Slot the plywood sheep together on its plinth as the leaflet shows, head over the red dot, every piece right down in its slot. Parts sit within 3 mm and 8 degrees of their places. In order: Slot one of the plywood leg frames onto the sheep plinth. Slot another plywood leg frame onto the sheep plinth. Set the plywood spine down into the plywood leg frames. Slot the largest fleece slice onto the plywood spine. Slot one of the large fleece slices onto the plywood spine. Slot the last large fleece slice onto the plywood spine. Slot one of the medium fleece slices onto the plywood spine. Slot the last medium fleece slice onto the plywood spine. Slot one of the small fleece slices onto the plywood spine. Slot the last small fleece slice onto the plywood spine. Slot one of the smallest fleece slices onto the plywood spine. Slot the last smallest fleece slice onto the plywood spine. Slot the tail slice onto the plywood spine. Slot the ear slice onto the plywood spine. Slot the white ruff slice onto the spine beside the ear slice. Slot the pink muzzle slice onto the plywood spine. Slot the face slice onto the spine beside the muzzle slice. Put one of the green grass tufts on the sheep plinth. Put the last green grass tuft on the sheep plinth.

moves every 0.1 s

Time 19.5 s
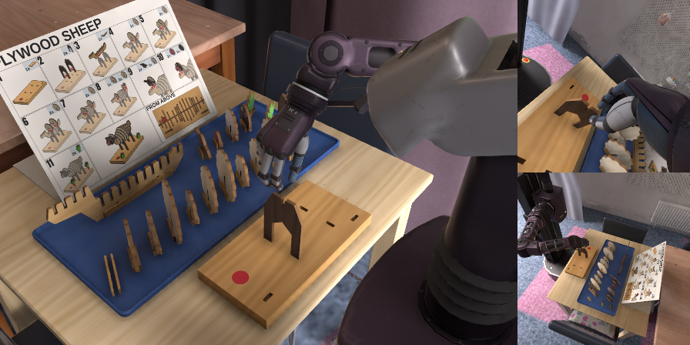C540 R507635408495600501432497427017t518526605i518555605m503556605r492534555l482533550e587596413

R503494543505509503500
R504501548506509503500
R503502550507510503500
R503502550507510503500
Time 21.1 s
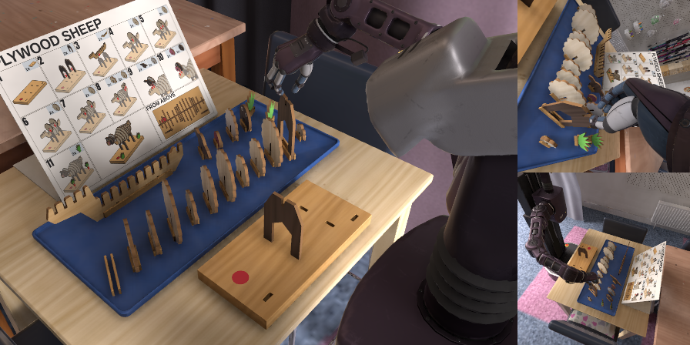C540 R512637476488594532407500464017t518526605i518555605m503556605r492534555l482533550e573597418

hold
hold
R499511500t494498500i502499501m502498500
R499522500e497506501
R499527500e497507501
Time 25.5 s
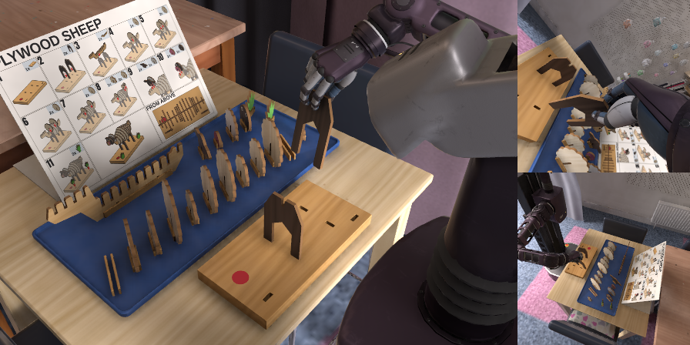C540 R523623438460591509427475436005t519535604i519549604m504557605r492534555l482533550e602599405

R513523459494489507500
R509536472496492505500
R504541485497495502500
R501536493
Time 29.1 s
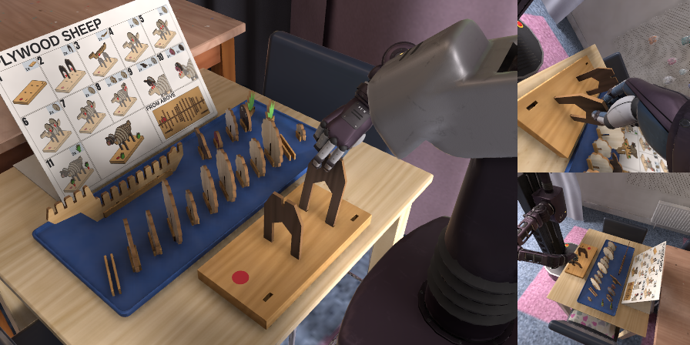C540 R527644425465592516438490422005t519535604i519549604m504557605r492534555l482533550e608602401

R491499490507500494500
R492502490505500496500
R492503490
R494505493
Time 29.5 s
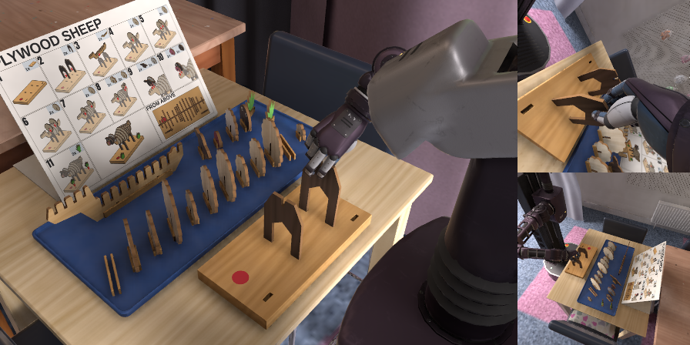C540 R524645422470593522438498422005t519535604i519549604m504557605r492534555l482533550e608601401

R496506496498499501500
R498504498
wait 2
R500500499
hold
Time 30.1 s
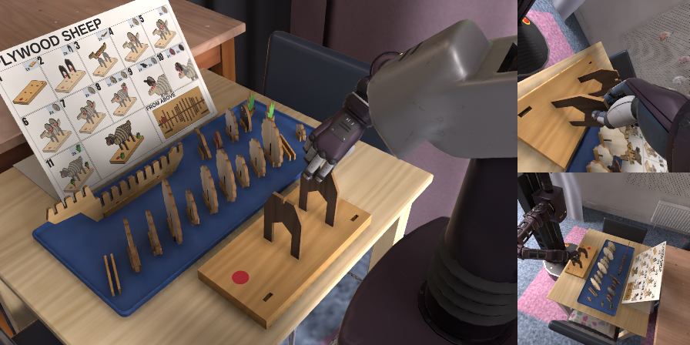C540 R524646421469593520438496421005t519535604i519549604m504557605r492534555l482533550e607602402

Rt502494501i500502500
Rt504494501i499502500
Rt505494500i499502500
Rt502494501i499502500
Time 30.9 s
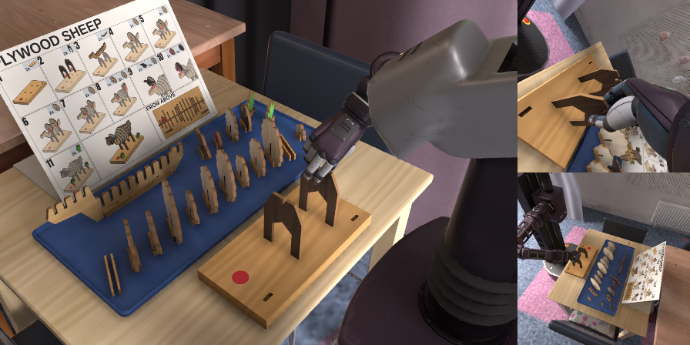C540 R524646421469593520438496421017t519527605i518556605m504557605r492534555l482533550e607602402

hold
Rt499501500
hold
hold
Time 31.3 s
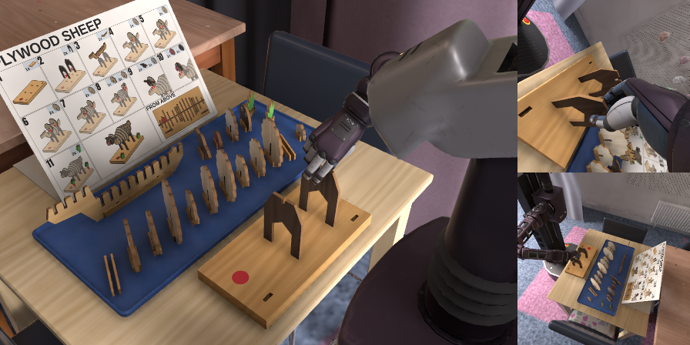C540 R524646421469593520438496421016t518527605i518556605m504557605r492534555l482533550e607602402

R500488499
R499476498500501500500
R493471499498504500500
R484476500495508499500
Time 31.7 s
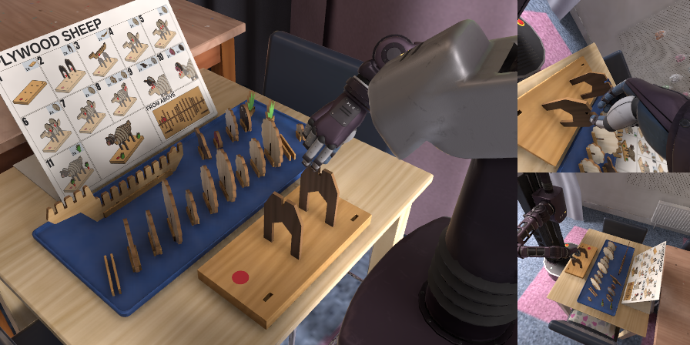C540 R522638421470593519435495424016t518528605i518556605m504557605r492534555l482533550e607601402

R474488502493512499500
R468500504492515499500
R465505505491516499500
R464506505490516499500e476495514
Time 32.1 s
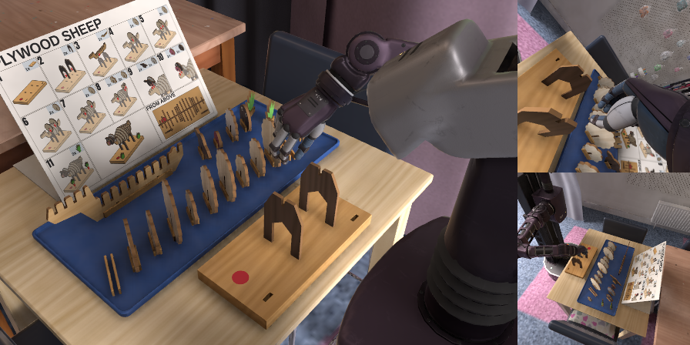C540 R509637423475596513421487440016t518528605i518556605m504557605r492534555l482533550e599600408

R465506504491516499500
R465507504491516499500
R465507504491516499500
R465506505491517499500
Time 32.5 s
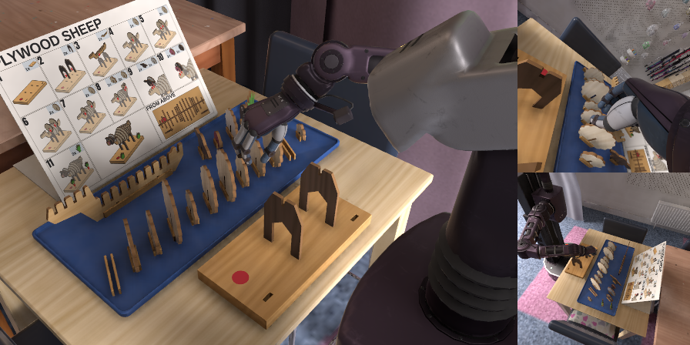C540 R495640425479598504409482462016t518528605i518556605m504557605r492534555l482533550e588599413

R465506505491517499500
R465507504491517499500
R465507504491516499500
R465506504491516499500
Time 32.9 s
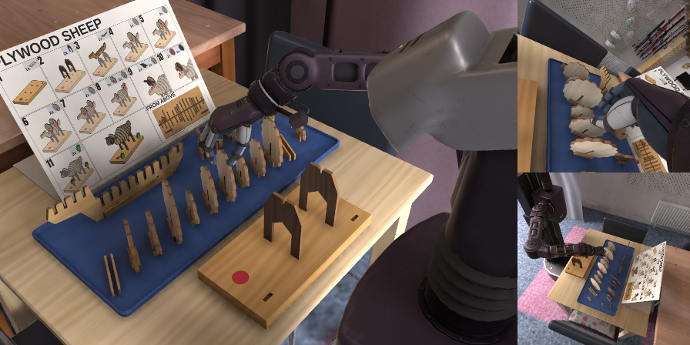C540 R479643427482598494402481490016t518528605i518556605m504557605r492534555l482533550e573599418

R465506505491517499500
R466507505491517499500
R466507505491516499500
R466507504491516499500
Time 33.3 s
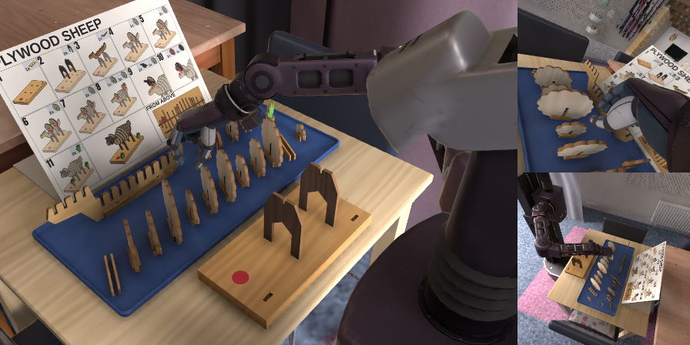C540 R466645429481597486402483512016t518528605i518556605m504557605r492534555l482533550e563599419

R466506504492517499500
R466506505492517499500
R466507505491516499500
R466507505491516499500
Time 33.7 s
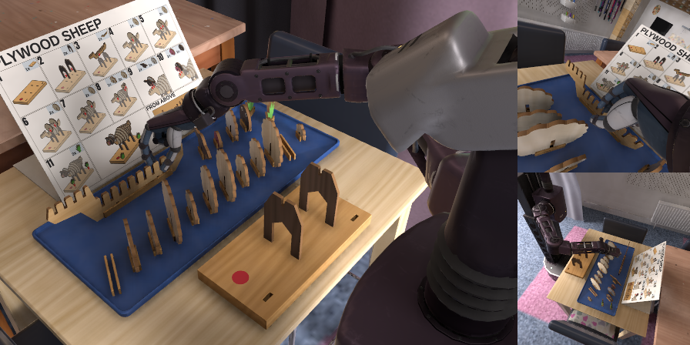C540 R452648430479595477408488536016t518528605i518556605m504557605r492534555l482533550e549599419

R466507505491517499500
R466507505492517499500
R467508504492516499500
R469510504492515499500
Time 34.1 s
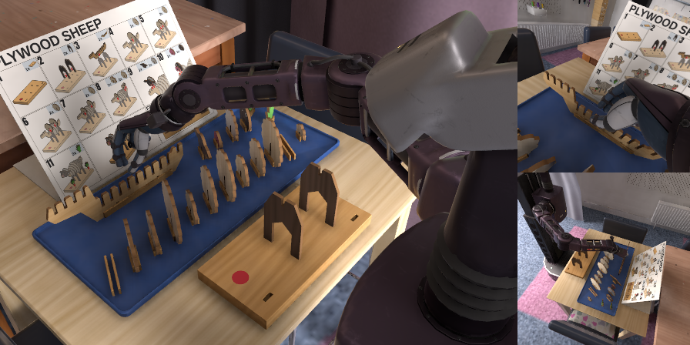C540 R437651432475592470418496558016t518528605i518556605m504557605r492534555l482533550e534601415

R477515503494512499500
R485518502496508499500e475494489
R493513501e483489493
R497503502501502500500
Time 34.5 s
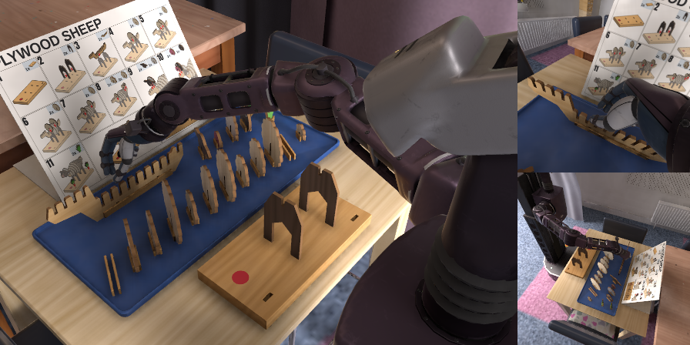C540 R432657433473591468424500565016t518528605i518556605m504557605r492534555l482533550e523600411

R500500499
hold
hold
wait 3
R501499498
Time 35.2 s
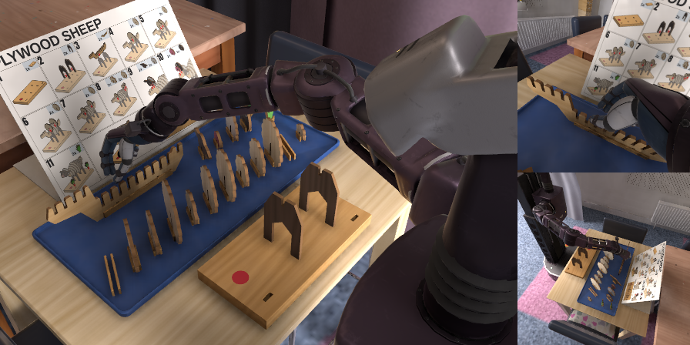C540 R432657433473591468424500566016t518528605i518556605m504557605r492534555l482533550e523600411

hold
hold
hold
R500509500t495497499i502498500m502498500
R499518500500500501500
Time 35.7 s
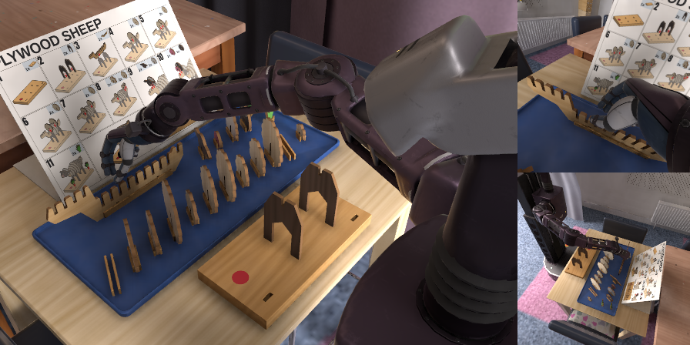C540 R432658433473591468424500566016t517527605i518556605m504556605r492534555l482533550e523601411

R499521499
R500518499t498498500
R501511499
hold
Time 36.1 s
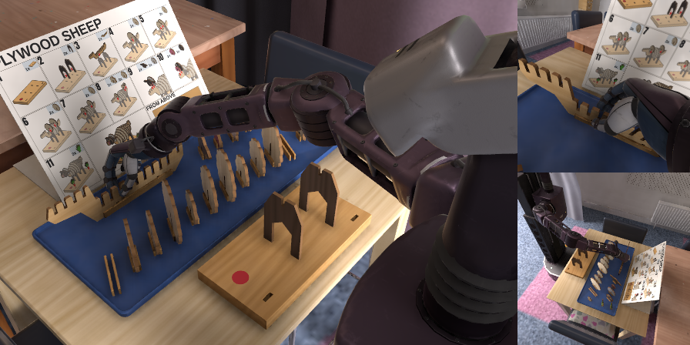C540 R432666433472590468424500566017t513524604i520554605m506555605r492534555l482533550e522606410

R500499499
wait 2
Rt499505500i499497500m499496499
Rt499506499i499495498m499495498
Rt500506499
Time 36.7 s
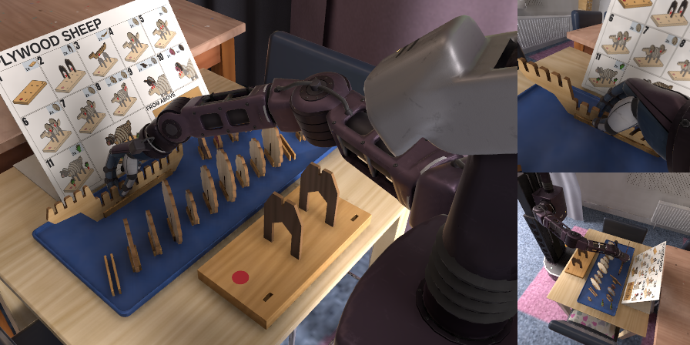C540 R432666433472590468424500566012t512527604i519552604m505552604r492534555l482533550e522606410

Rt501507499i499495499m499495498
Rt501506499i499497499m499496498
Rt501506499i499497499m499496498
Rt501506499i500495498m500496498
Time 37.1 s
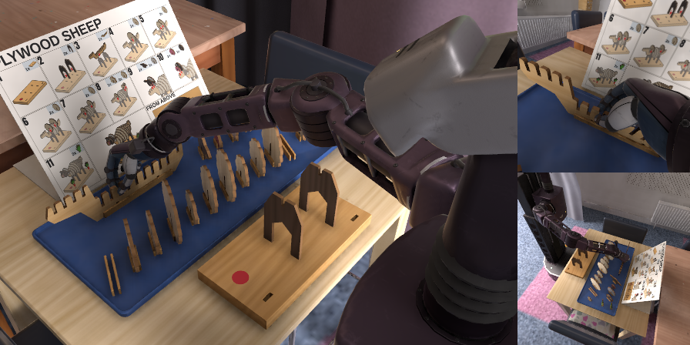C540 R432666433472590468424500566003t512532604i518548603m504548602r492534555l482533550e522606410

Rt501507498
Rt502508498m500496498
hold
hold
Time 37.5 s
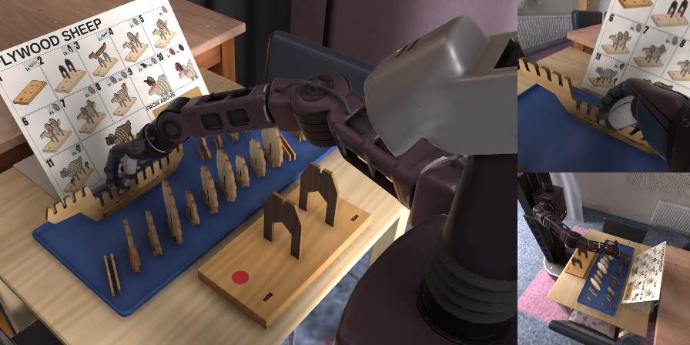C540 R432666433472590468424500566001t513533604i518547603m503547602r492534555l482533550e522606410

R500488499t502508498m500496498
R500476499
R501462499
R503454497e509469504
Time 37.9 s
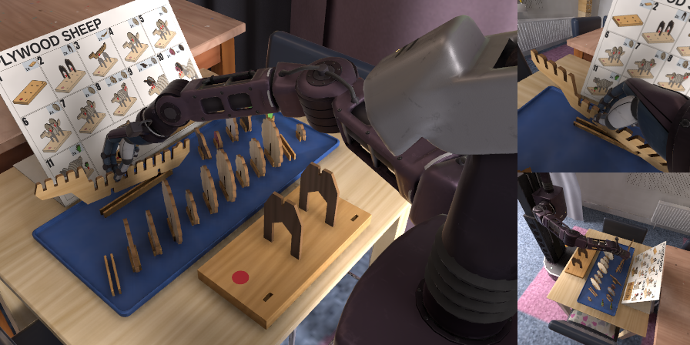C540 R432655433472590468425499566001t514533604i519547603m503546601r492534555l482533550e523601411

R510452494e517463505
R519454491t500508497
R531464487
R541474483500499500500t499508497
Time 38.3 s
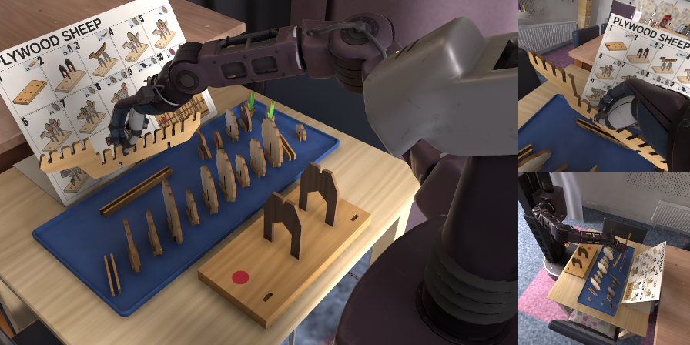C540 R441638430471591469425499566001t513533604i519547603m503546601r492534555l482533550e534586414

R547483480
R548487479499498499500e552491507
R548490479e552496504
R548490480e552499501
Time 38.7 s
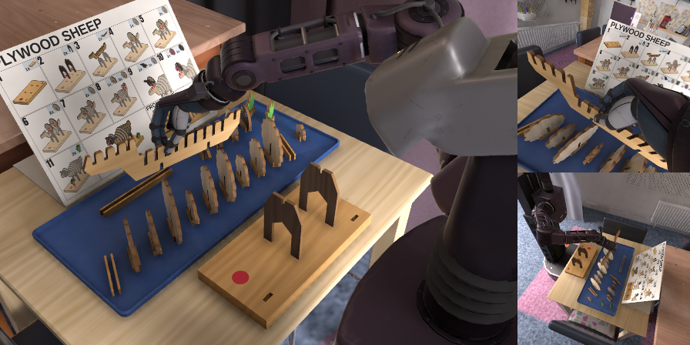C540 R464632421472590468424499565001t513533604i519547603m503546601r492534555l482533550e560580416

R548490479e553508500
R549490479500498499500
R549491480
R549490480
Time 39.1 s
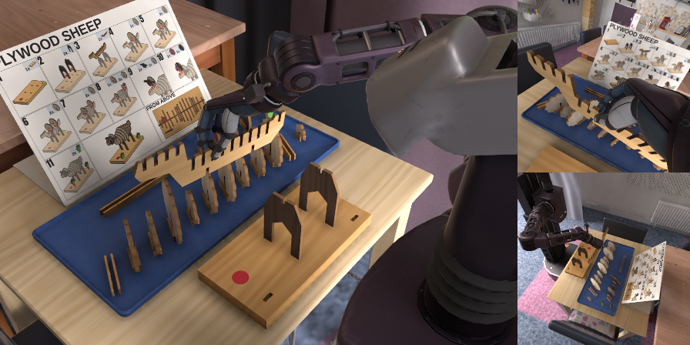C540 R482629414472591468423499564001t513533604i519547603m503546601r492534555l482533550e577584415

R549490479
R548491479499498500500
R547493480
R543497482500498499500
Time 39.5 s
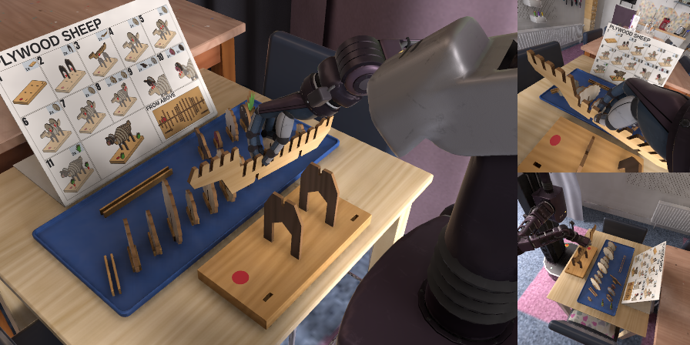C540 R501625406472590467422499563001t513533604i519547603m503546601r492534555l482533550e597593408

R533504486
R521510491
R509508496
R502503498
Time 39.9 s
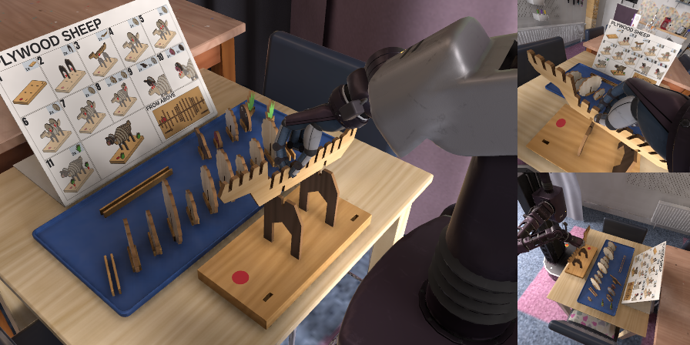C540 R509628403473591467422499562001t513533604i519547603m503546601r492534555l482533550e606601403

hold
hold
R500500500
R499501501500497496500
R498501502499493491500
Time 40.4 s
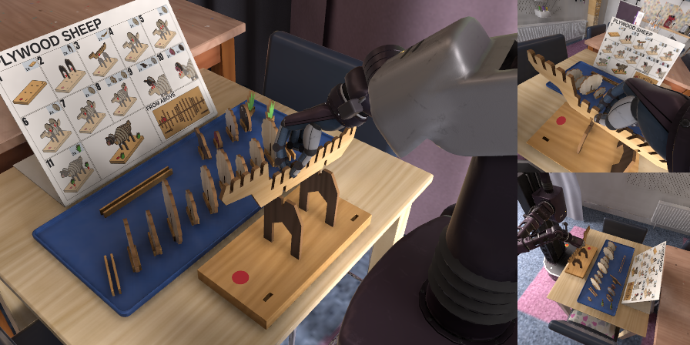C540 R509628403478591466420503560001t513533604i519547603m503546601r492534555l482533550e605601403

R498503502499492490500
R499507501
R499511499500499498500
R500512499
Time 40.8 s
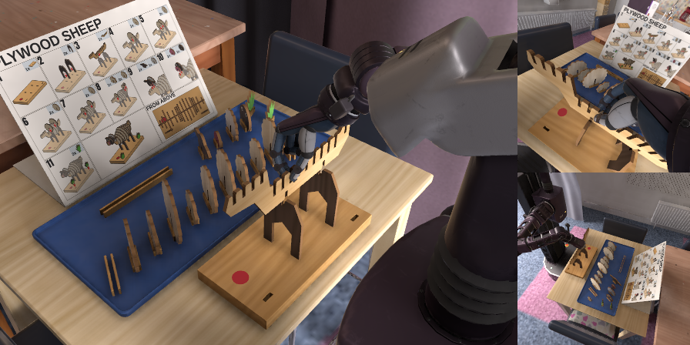C540 R509633404487592464417509555001t513533604i519547603m503546601r492534555l482533550e602598406

R499513499
R500514499
R499513499
R500512499
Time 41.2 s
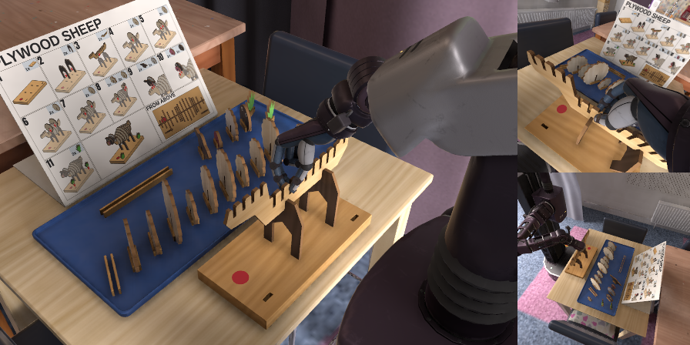C540 R509637404487592464417509555001t513533604i519547603m503546601r492534555l482533550e602599406

R499509499
R500505499
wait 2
Rt500504499i500498499m500499499
Rt500499500i500499500m500499500
Rt500498500i500502500m500502500
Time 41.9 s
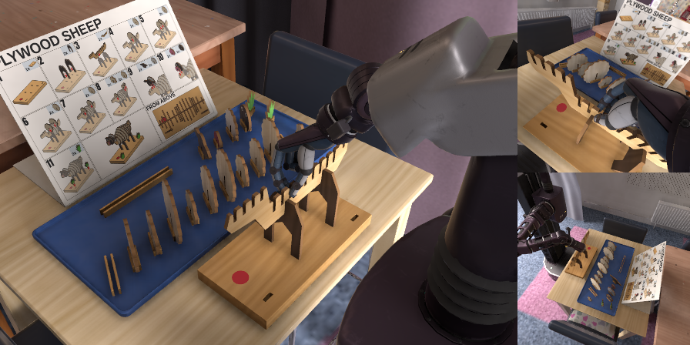C540 R509639403487592464417509555002t513532604i519547603m503546601r492534555l482533550e602599405

Rt500496500i500504501m500504501
R499498500i500504500m500504500
R499494500t500497500
R500485501t500495500i501501501m501501502
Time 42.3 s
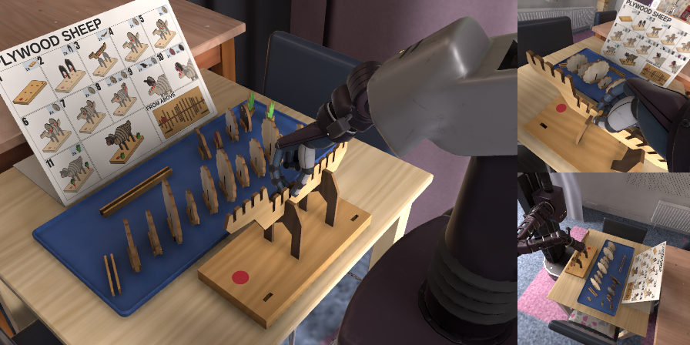C540 R509638404486592464417509555009t513529604i519551603m503550602r492534555l482533550e602599405

R497480500500499500500i501501502m501502503
R481483494503494500500i501502502m502503503
R463491486506488501500e463471518
R450499480507484501500i500502500m501502501
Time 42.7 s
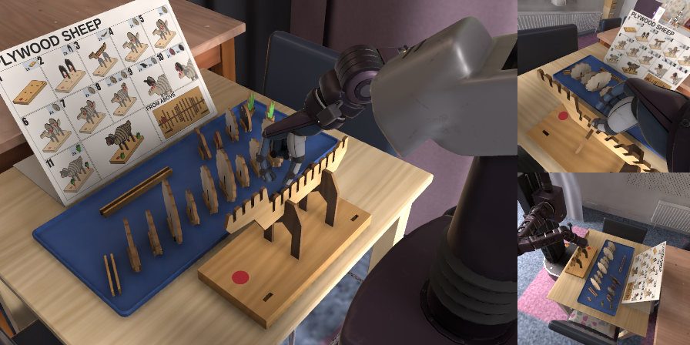C540 R502632402489594467413507548015t513525604i520553605m505553605r492534555l482533550e595592410

R447504478507483501500m500502500
R447508476507482501500i500501500
R447508476507482501500m500501500
R447507476507483502500
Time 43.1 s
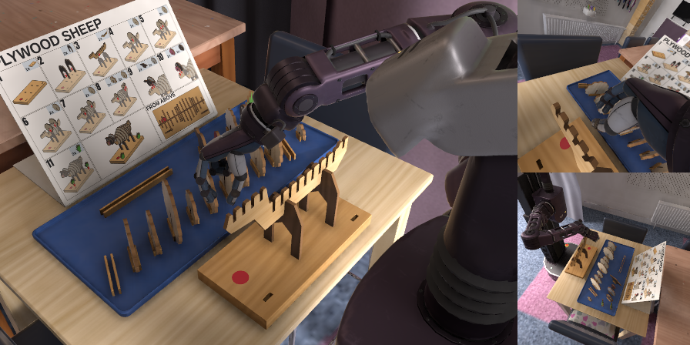C540 R481635393496597475403503525017t513525604i520554605m505554605r492534555l482533550e569582416

R446507476508483502500e436488499
R447507476508483502500e437491494
R448507477507483502500e440497491
R452507479507484502500
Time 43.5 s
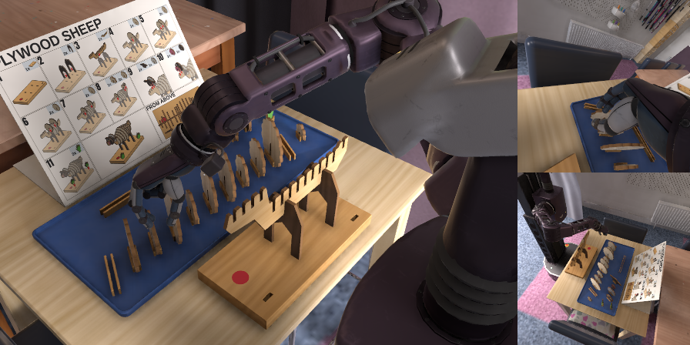C540 R456638383500599485400500498017t513524604i520554605m505555605r492534555l482533550e538578413

R459506481506486502500
R475504488504492501500
hold
hold
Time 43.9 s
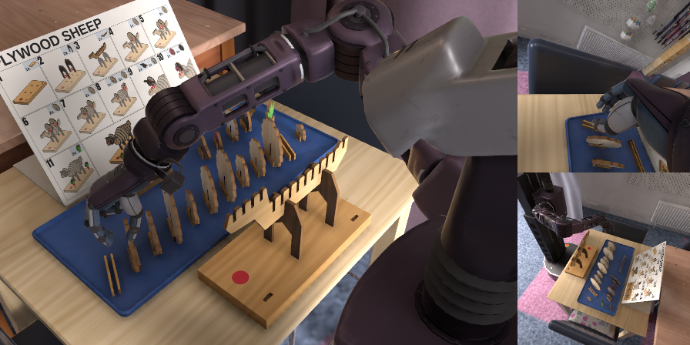C540 R448639379501600490401499488017t513524604i520554605m505555605r492534555l482533550e531579411

hold
hold
hold
B500499500
B501493500
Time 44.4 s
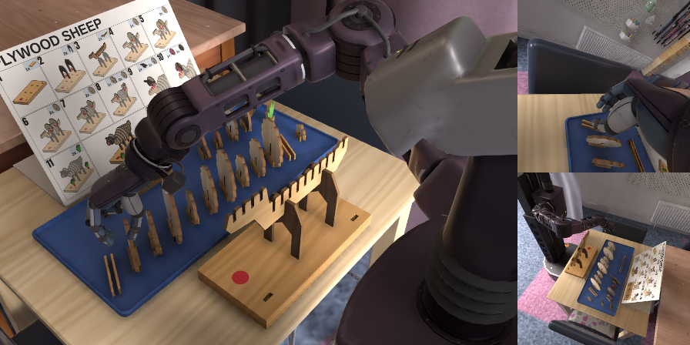C540 R448639379500600490401499488017t513524604i520554605m505555605r492534555l482533550e531579411

R500499499 B502482500
B502469499
B503458499
B504449499
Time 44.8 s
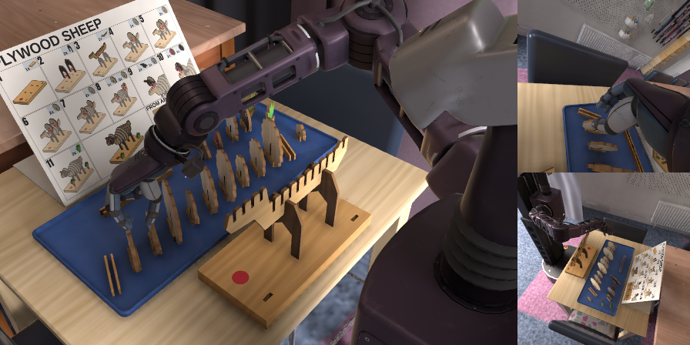C540 R455639389500600490401499488017t513524604i520554605m505555605r492534555l482533550e538579421

B505444499
B505441499
B505442499
B505447499
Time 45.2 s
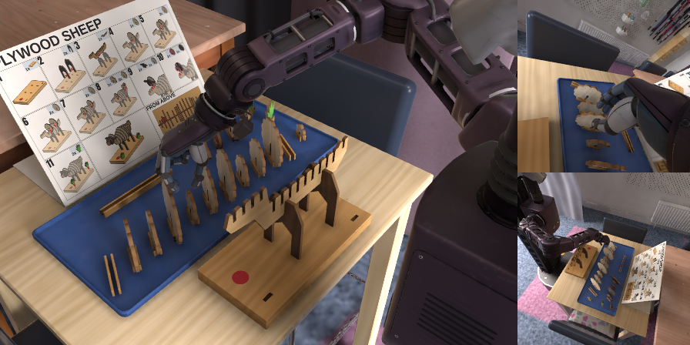C540 R470639410500599490401499488017t513524604i520554605m505555605r492534555l482533550e553579441

B504454499
B503463499
B502475500
B501489500
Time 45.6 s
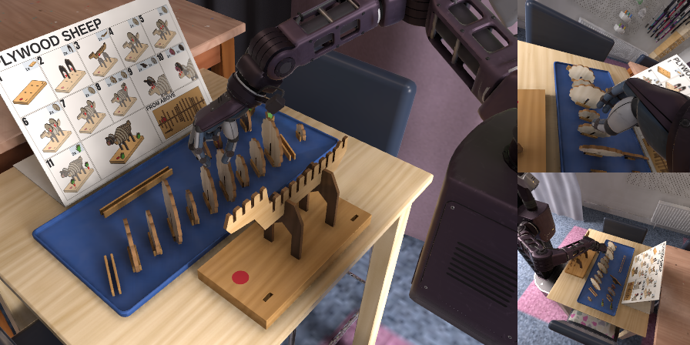C540 R480639423500599490401499489017t513524604i520554605m505555605r492534555l482533550e563579454

hold
hold
hold
hold
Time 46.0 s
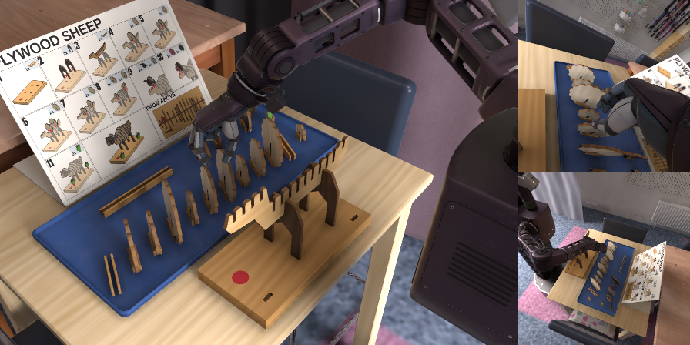C540 R480639423500600490401499488017t513524604i520554605m505555605r492534555l482533550e563579454

hold
hold
hold
R489501494502496500500
